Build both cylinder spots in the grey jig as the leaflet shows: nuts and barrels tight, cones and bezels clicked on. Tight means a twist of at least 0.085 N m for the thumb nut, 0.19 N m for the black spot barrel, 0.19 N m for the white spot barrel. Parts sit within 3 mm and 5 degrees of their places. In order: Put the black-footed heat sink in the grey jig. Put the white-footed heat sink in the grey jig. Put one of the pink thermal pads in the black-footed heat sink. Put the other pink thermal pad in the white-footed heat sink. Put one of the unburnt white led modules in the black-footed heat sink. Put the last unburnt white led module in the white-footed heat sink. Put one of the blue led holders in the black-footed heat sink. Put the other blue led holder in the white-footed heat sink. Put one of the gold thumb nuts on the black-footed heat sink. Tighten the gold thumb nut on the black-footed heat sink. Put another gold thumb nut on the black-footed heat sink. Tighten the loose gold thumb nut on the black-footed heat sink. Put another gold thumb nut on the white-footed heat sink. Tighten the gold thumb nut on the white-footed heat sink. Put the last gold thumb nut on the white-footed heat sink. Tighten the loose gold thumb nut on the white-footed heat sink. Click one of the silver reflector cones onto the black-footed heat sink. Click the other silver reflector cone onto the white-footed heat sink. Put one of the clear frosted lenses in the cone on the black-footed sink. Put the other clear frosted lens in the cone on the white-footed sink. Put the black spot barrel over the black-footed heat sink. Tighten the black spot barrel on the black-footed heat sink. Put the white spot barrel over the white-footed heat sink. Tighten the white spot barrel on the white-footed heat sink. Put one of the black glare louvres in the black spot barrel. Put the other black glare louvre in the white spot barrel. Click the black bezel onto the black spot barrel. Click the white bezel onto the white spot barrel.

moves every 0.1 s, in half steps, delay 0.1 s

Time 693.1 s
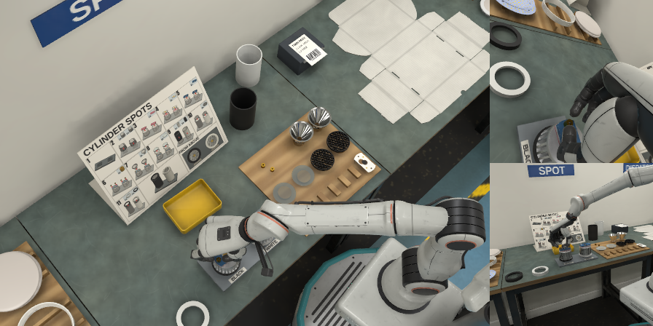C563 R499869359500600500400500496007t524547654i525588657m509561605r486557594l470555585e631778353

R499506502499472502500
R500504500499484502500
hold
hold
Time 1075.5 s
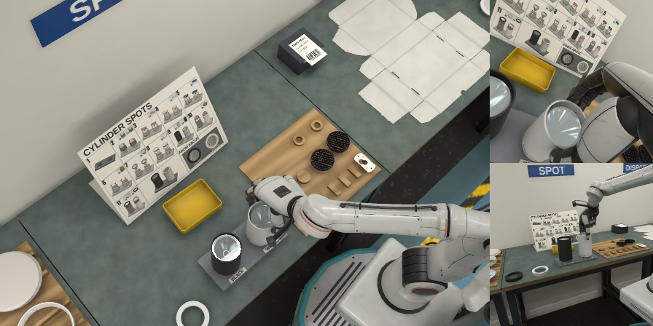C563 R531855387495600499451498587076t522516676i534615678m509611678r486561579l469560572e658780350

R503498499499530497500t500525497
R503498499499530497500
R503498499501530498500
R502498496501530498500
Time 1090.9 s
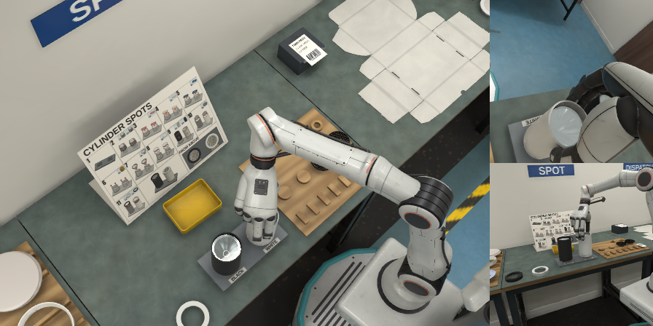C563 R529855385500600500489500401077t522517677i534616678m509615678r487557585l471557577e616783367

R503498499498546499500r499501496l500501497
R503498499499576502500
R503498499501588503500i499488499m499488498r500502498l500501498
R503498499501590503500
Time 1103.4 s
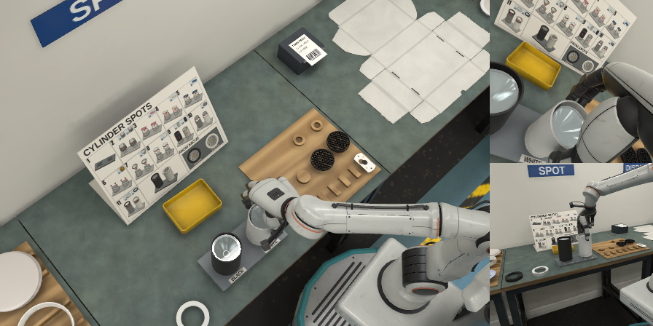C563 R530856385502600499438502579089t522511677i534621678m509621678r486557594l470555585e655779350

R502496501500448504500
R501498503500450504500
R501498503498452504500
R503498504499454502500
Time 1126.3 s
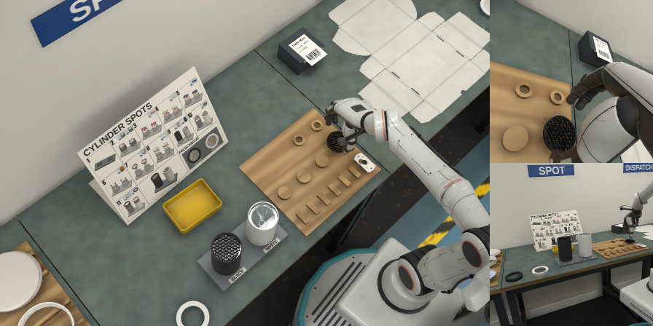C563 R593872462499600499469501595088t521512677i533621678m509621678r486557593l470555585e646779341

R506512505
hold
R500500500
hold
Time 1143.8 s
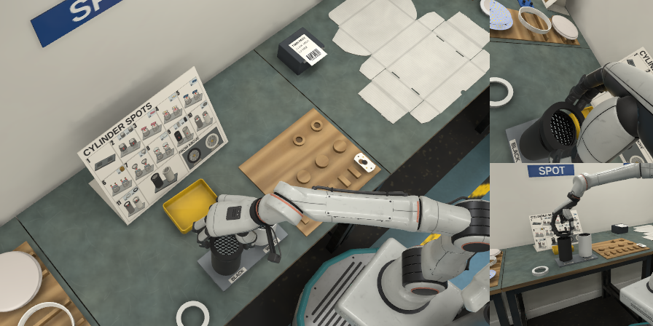C563 R505844363501600499401501513084t522513677i534618678m509618678r485561579l469560572e640778352

hold
hold
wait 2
R502506496506500501500
R499514493512500499500
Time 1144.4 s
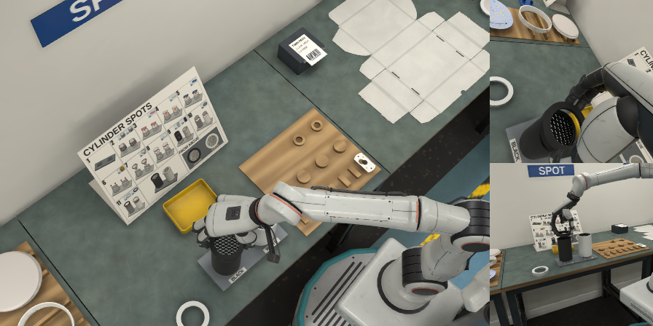C563 R505844363502600499401502513084t522513677i534618678m509618678r485561579l469560572e640778352

R499516493513500500500
R500514496511500501500
R502510496t501529497
R503508499
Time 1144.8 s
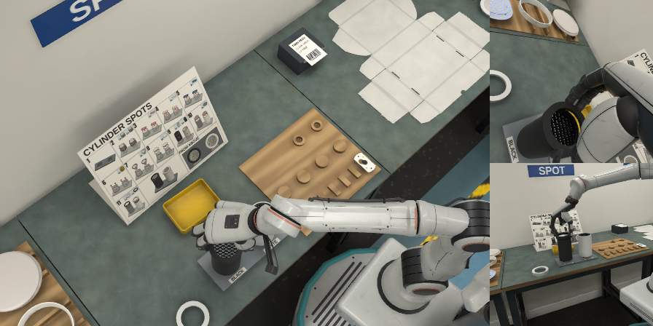C563 R504847362502600508401501514084t522513677i534618678m509618678r485561579l469560572e639778352

R503504504
R503500508
R503498508
R504498506
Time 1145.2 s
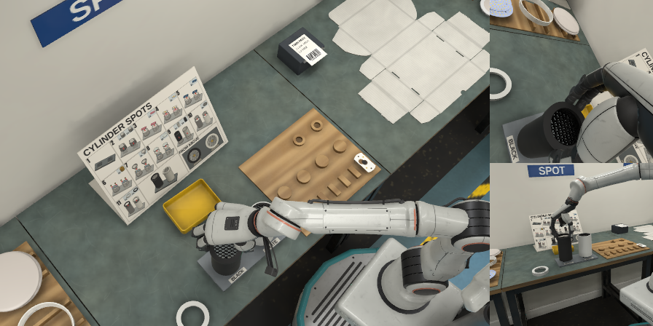C563 R504848362502600509401501514084t522513677i534618678m509618678r485561579l469560572e639778352

R504500506496500500500
R502502505490500502500
R502502505490500502500
R503502504490500502500
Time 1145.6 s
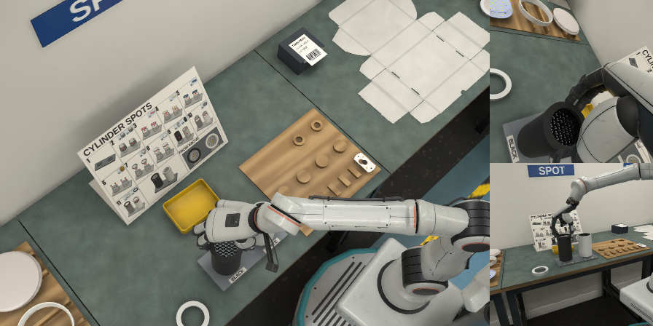C563 R504849363502600505401501513084t522513677i534618678m509618678r485561579l469560572e640778352

hold
R502500501497502501500
R503500499
hold
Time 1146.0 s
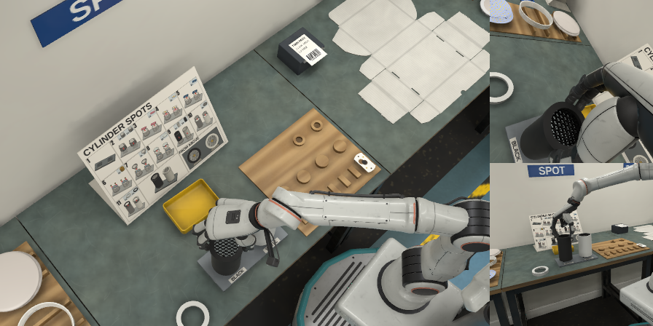C563 R504849363501600500401501514084t522513677i534618678m509618678r485561579l469560572e640778352

Rt500529497
hold
hold
R502500501
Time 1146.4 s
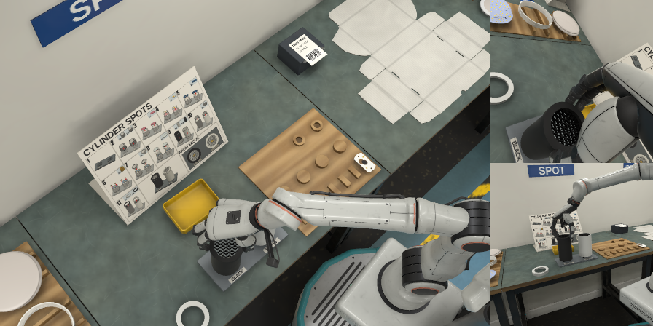C563 R504850363501600500401501514083t521513677i534618678m509618678r485561579l469560572e640778352

R502504501
R502506501
R502506501
hold
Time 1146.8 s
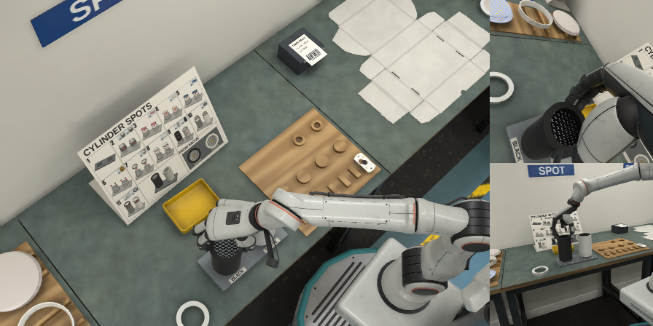C563 R504850363501600500401501514083t521513677i534617678m509618678r485561579l469560572e640778352

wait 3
R502500501
R502498501
R502496501
R502494501
R502492501
hold
Rt502529497
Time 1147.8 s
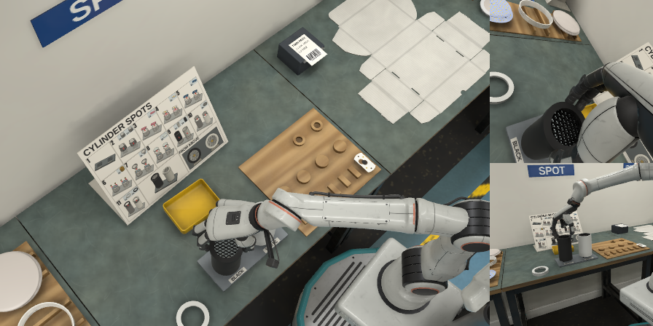C563 R504850363501600500401501514084t521513677i534618678m509618678r485561579l469560572e640778352

hold
R502494501
R502496501
R502498501t502522498i499489499m499489498
Rt501507500i500496500m500496500
Rt500499500i500501500m500501500
Rt500499500i500502500
Rt500499500i500502500m500502500
Rt500499500i500502500m500503500
Rt500496500i500506500m500506500r500499502l500499502
Rt500491500i499510500m500509500l501496504
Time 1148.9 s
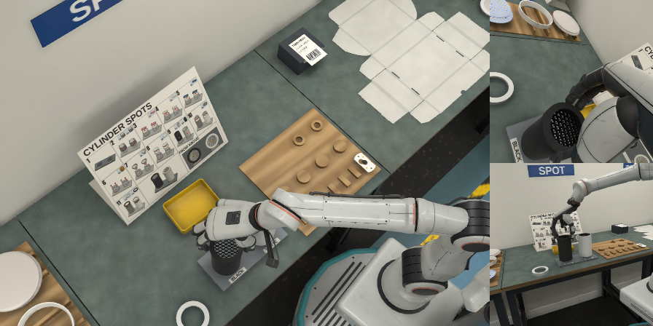C563 R504850363501600500401501514091t521509677i535621678m509622678r485561579l469560572e640778352

R504500502t500493500r500497509l501497507
Rt501497500r500498506l502497506
Rl501499507
Rr500500503l501500505
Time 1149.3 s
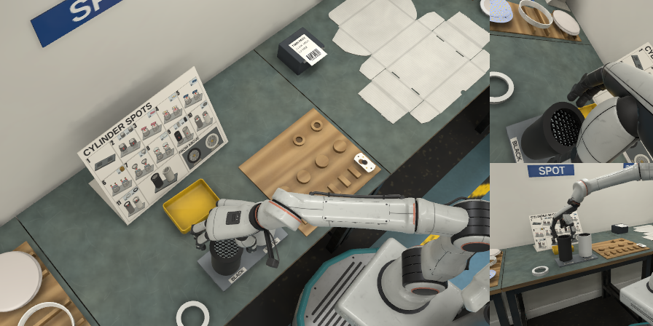C563 R504851363501600500401501514106t521502677i534630678m509630678r486558587l470555579e640778352

hold
Rr500500503l501500502
Rr500500503
R502496501r500500503
R502488501
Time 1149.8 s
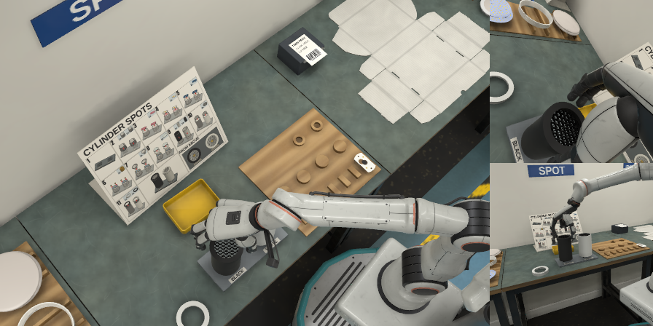C563 R504851363501600500401501514106t522502677i534630678m509630678r486558591l470555584e640778352

R501478498r500499502
R495470487500498500500
R485472471500494500500r500500501
R473486450500492500500
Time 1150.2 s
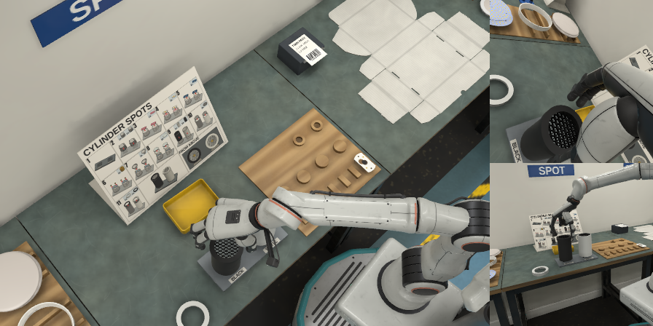C563 R504847362501600500401501513106t522502677i534630678m509630678r486557594l470555584e640778352

R463504432500492500500
R459518423499490502500
R458528421499488502500
R459536421499488502500
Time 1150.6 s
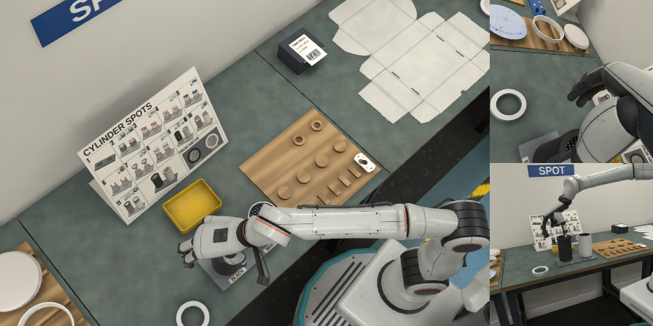C563 R496847348501600501400501507106t522502677i534630678m509630678r486557594l470555584e632779352

R461544427499490502500
R465556433496490503500
R470566442496488503500
R476570456498490504500
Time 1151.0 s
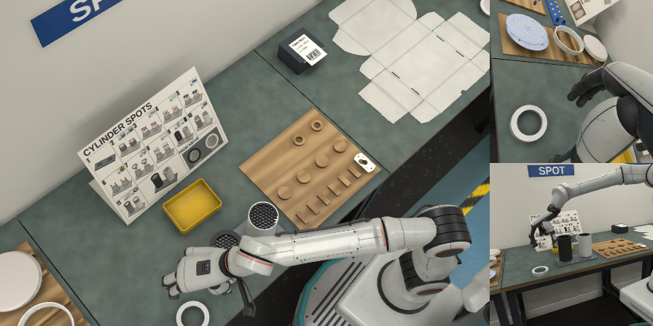C563 R487857332501600501400501499106t522502677i534630678m509630678r486557594l470555584e621781349

R483570466498490504500
R490564480496492503500
R495552491497494501500
R499540497499496502500
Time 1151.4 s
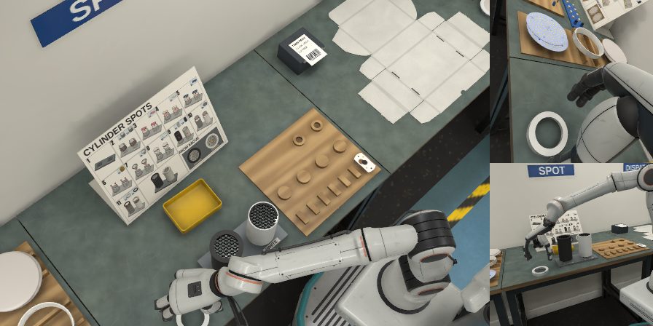C563 R482872324501600501400501491106t522503677i534630678m509630678r486557594l470555584e614783347

R502528501
R502514501499498502500
hold
hold
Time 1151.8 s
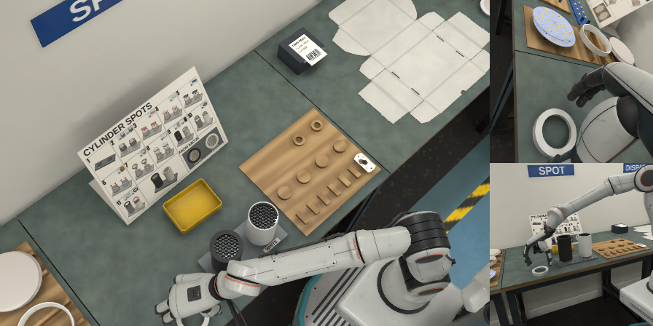C563 R482879323500600501401501489106t522503677i534630678m509630678r486557594l470555584e612784347

hold
R504506502
R504516502
R502526501
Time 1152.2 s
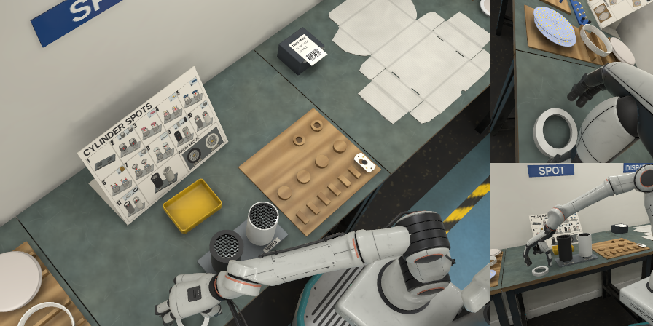C563 R482880323500600501401500488106t522503677i534630678m509630678r486557594l470555584e612784347

R502528501
R502526501
R502522501
R502516501
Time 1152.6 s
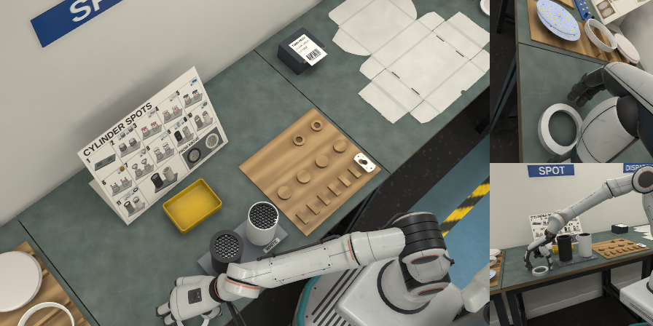C563 R482886323500600501401500488106t522503677i534630678m509630678r486557594l470555584e610784347

R502510501
R502504501
hold
hold
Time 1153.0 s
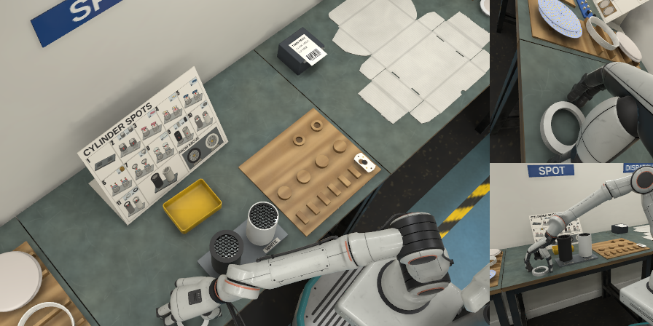C563 R482888323500600501401500488106t522503677i534630678m509630678r486557594l470555584e609785347

Rt500501500i500498500m500498500
Rt500507500i500492500m500492500
Rt500510500i500488500m500488500
Rt500510500i500489500m500488500
Rt500509500i500495500m500495500
Rt500502500i500499500
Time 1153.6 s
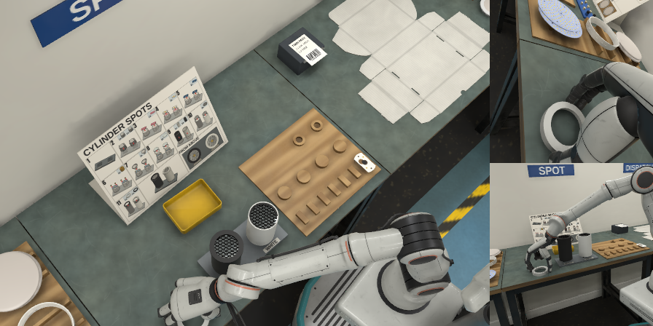C563 R482888323500600501401500488087t522511677i534619678m509619678r486557594l470555584e609785347

Rt500512500i499494500m500494499r500500497l500501497
Rt501523498i499488499m499489497r500500496l501500496
Rt501527497i499486499m499487497r500500496l501501496
Rt502528497i499484499m500485498r500500496l501501496
Rt501528497m500485498r500500496
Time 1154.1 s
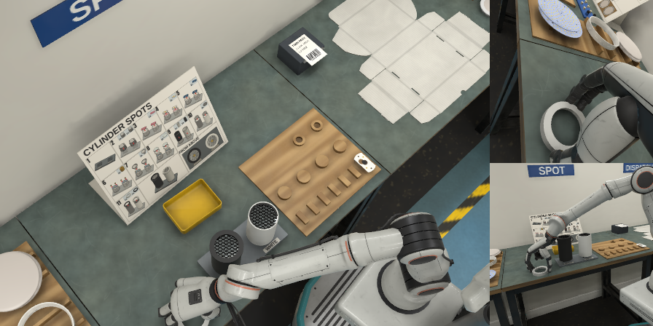C563 R482889323500600501401500488084t522513677i534618678m508618678r486557590l470556580e609785347

Rr500501496l500501497
Rr500501496l500501497
R502496501
R502484501r500501496l500501497
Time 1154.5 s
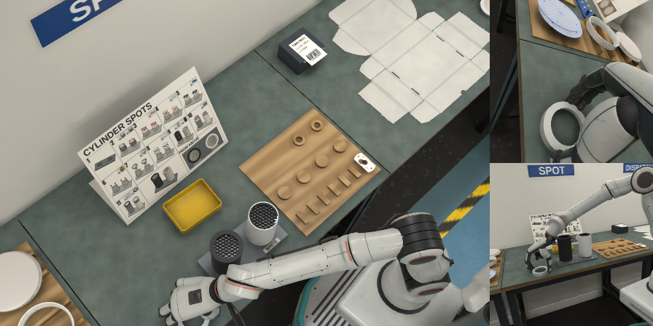C563 R482889323500600501401500488083t522513677i534618678m509617678r486558584l470558576e609785347

R502468501
R502448501500502500500
R504432502500504500500r499502498l500501498
R506414505500508500500
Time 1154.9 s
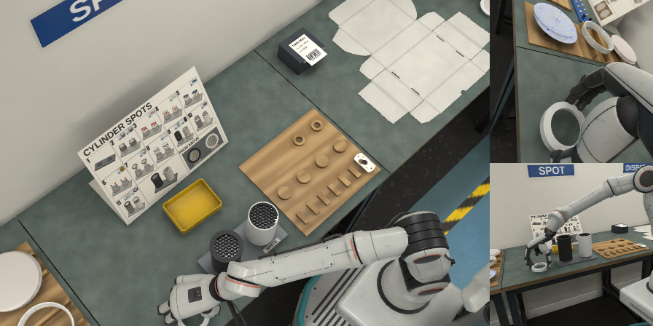C563 R482880323500600500401500490083t522513677i534618678m509617678r486559581l469559573e611784347

R510400511500510500500
R518396522500512500500
R529400533501514498500
R536408546501514498500
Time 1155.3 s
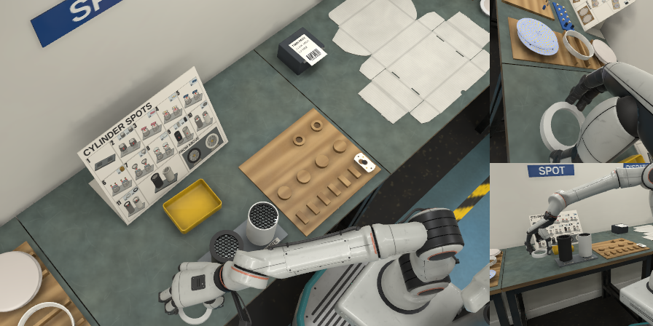C563 R485860327500600500400500498083t521513677i534617678m509617678r486560580l469560572e618781348

R544418558501512498500
R550432568501512498500
R557444573501514498500
R563458578501514498500
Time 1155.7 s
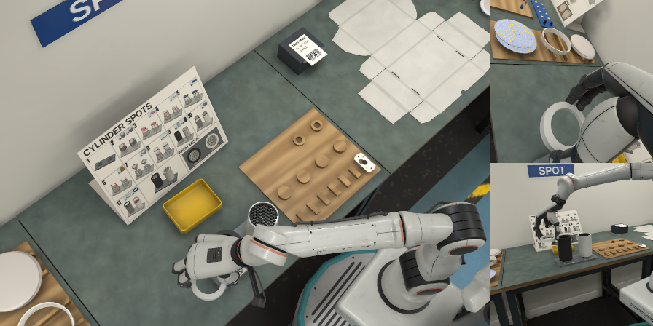C563 R495843340499600500400499508083t521513677i534617678m509617678r486560580l469560572e630779351

R565468583501512498500
R566480586502512496500
R566490586502514496500
R567498589502514496500
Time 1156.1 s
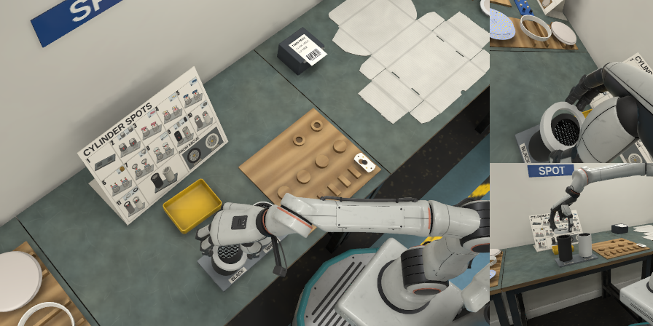C563 R509837357500600499402500518083t521513677i534617678m509617678r486560580l469560572e644778352

R567504589504514497500
R565512583503512499500
R559516576501512498500
R547520564502510496500
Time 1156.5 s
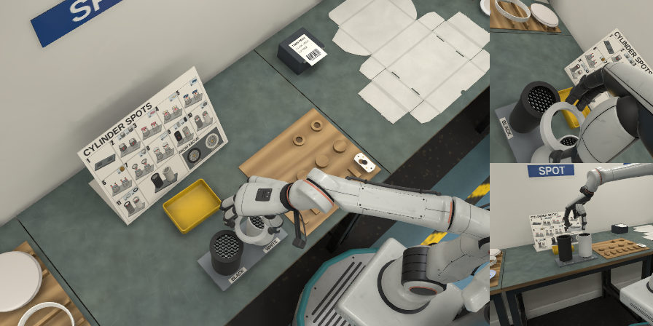C563 R522839375499600499404499527083t521513677i534617678m509617678r486560580l469560572e656779349

R538522551504508497500
R526522534504506497500
R517516521501504498500
R508510511
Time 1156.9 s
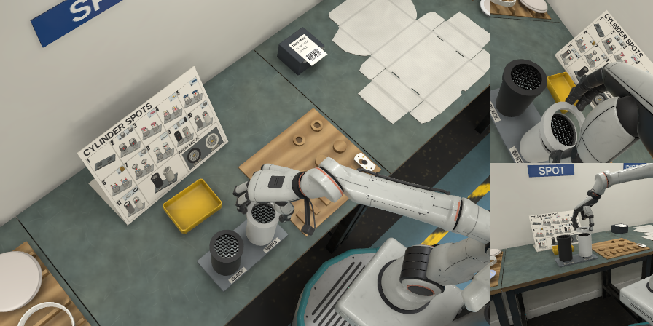C563 R529843385500600500405500532083t521513677i534617678m509617678r486560580l469560572e660780345

hold
R502500501503500499500
hold
hold
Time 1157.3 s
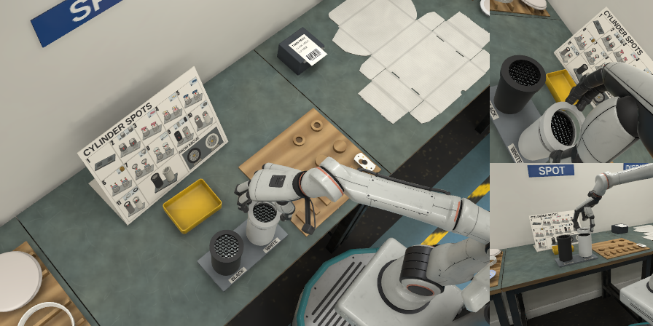C563 R530844386501600500406500533083t521513677i534617678m509617678r486560580l469560572e660780345

hold
hold
R500500500
hold
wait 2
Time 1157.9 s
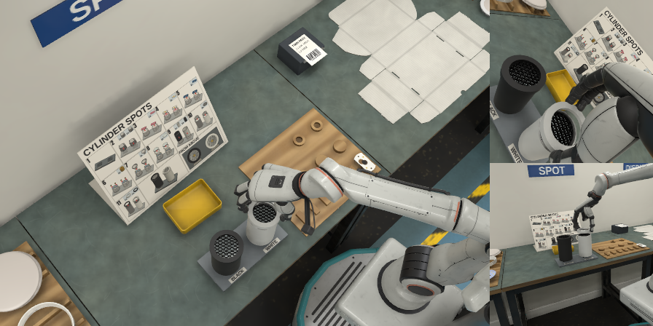C563 R530844385501600501406500533083t521513677i534617678m509617678r486560580l469560572e660780345

R500506496504502497500
R500514491508502497500
R499516493511500496500
R500514496511498496500
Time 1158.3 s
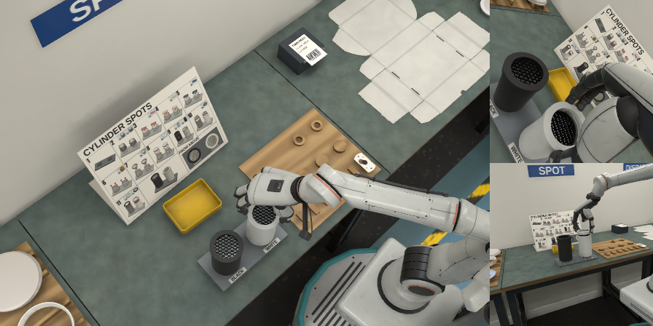C563 R530846385502600504406501534083t521513677i534617678m509617678r486560580l469560572e660780346

R499514497
R500510500
R503504504
R505500504
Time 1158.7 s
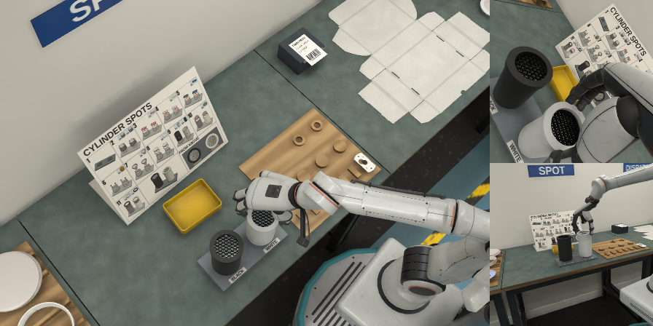C563 R529849384504600508406501533083t521513677i534617678m509617678r486560580l469560572e660780347

R504498506
R504498506
R504500506495500502500
R504502506491500505500
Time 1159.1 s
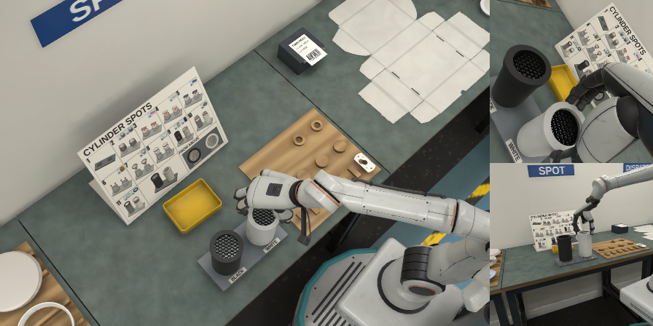C563 R530849385504600508406501533083t521513677i534618678m509617678r486560580l469560572e660780347

R502504505489500504500
R503504504490502502500t502529497m500486498r500501499
R502502501495502502500
R501502498
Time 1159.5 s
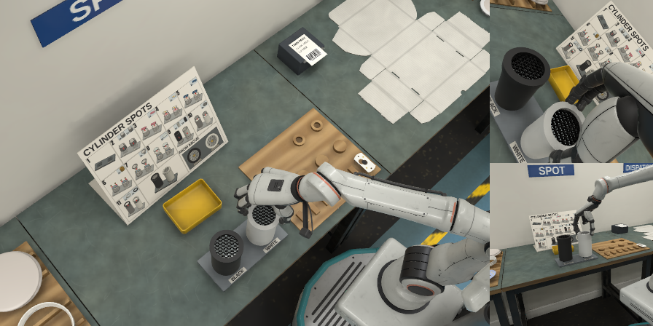C563 R530850386501600500406501533083t522513677i534618678m509617678r486560579l469560572e660780345

hold
hold
R502498501
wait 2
R502502501
R502504501
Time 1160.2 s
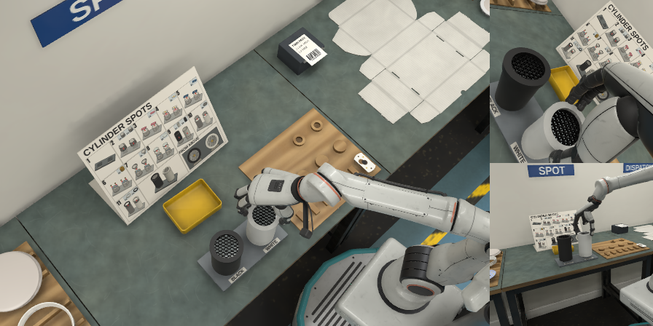C563 R530850385501600500406501533083t522513677i534618678m509617678r486561579l469560572e660780345

R502506501
R502508501
hold
R503506499
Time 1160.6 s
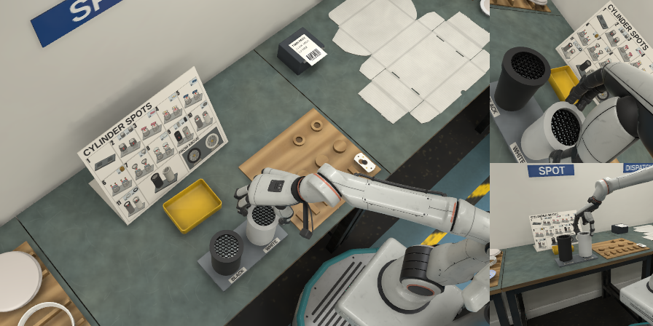C563 R530851386500600501406500534083t522513677i534618678m509617678r486561579l469560572e660780345

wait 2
R503502499
R503500499
R501498498
R501496498
R502494501
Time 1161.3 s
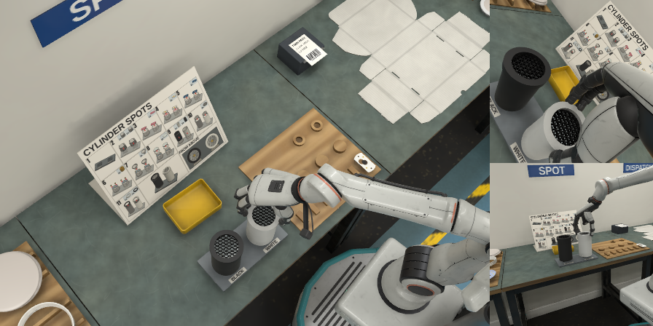C563 R530851385500600501406500534083t522513677i534618678m509617678r486561579l469560572e660780345

hold
R502496501
Ri498484498
hold
R502498501
R502500501t502522498i499488499m500490498
R503500499t501507500i500496500m500496500
Rt500499500i500501500m500501500
Rt500499500i500501500m500501500
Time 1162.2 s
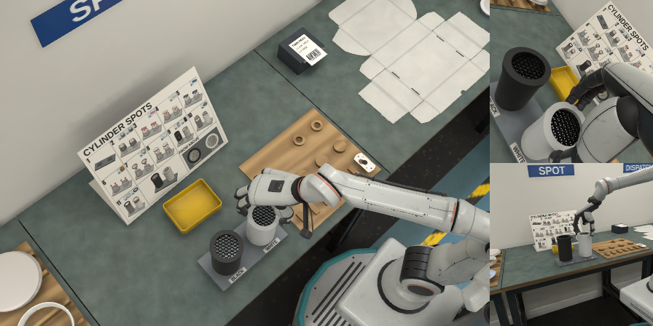C563 R530851385500600501406500533085t522512677i534618678m509618678r486561579l469560572e660780345

Rt500499500i500502500m500502500
Rt500498500i500502500m500502500
Rt500495500i500506500m500507500r500499502l500499502
Rt500491500i500510500m500512500r500496505
Rt500494500i500508500r500498508l501497507
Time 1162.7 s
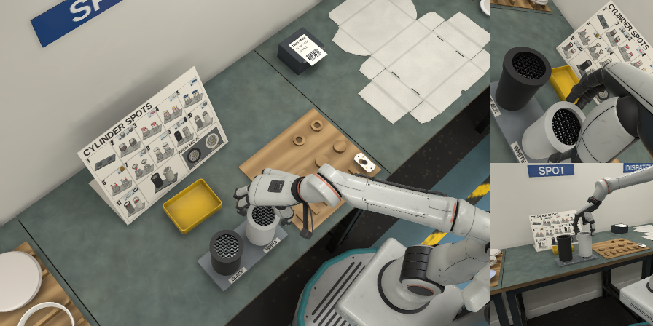C563 R530851385501600500406501534096t521507677i534624678m509624678r486560581l468559573e660780345

Rm500504500r500499506l501498504
Rr500500503l501498507
Rm500499500r500500503l501499506
Rl501499505
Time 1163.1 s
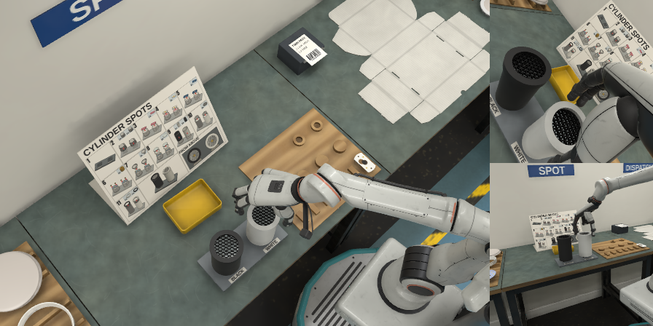C563 R530851385501600500406501533107t521502677i534630678m509631678r486558588l469556580e660780345

Rr500500503
Rr500500503l500500501
Rr500500503
R502488501
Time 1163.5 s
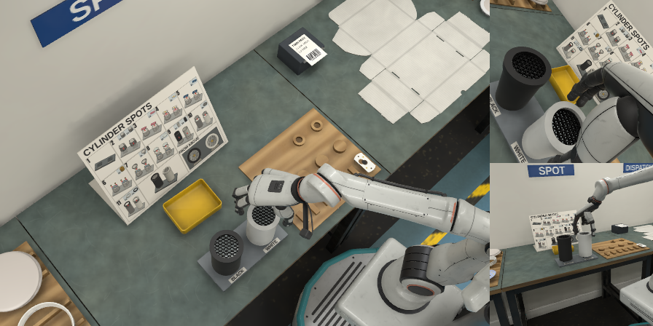C563 R530851385501600500406501534107t521502677i534630678m509631678r486558592l469555584e660780345

R502476501
R504462500
R510452498
R523440493
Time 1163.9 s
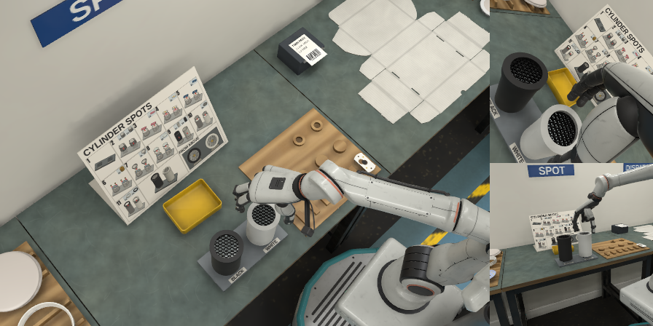C563 R531845385501600500406500534107t521502677i534630678m509631678r486558593l469555584e661780345

R536434488
R542436486
R542442486
R536454488
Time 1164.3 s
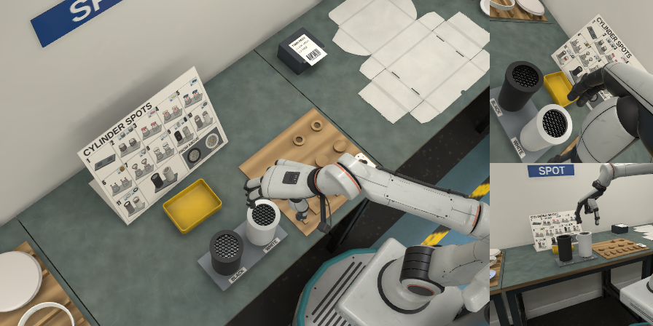C563 R538831383500600501406500534107t521502677i534630678m509631678r486558593l469555584e667782343

R529462489
R521474492
R515484496
R507492499
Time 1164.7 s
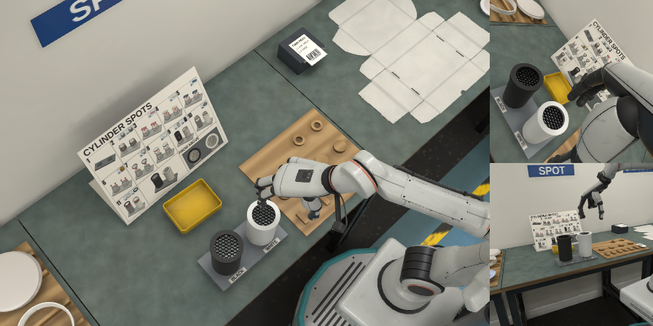C563 R544824380500600500406500534107t521502677i534630678m509631678r486558593l469555584e672784341

R502496501
hold
hold
hold
